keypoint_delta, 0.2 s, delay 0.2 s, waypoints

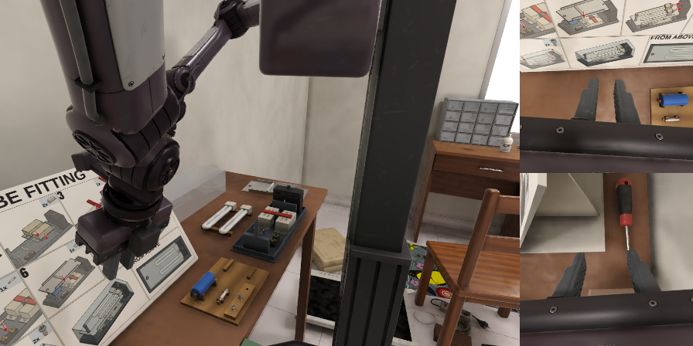R -296 292 701, -28 86 -43, -92 -12 36, 48. L -207 289 366, -36 91 22, 52 0 86, 18. Base. Camera 454, 1 35 94, 100 -2 0

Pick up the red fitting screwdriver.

R500500500496499501504500498 L500500500 B508504500
